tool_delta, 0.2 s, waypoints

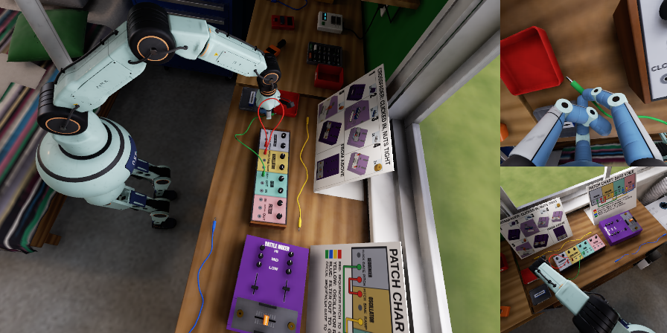R 127 828 630, 14 99 8, -84 16 -52, 13, tips 0 27 100, 4 4 144, -10 3 147. Base. Camera 1759, 6 90 42, 100 -6 0

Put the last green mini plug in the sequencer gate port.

R502505494500500500488t500500500i495498498m506499497
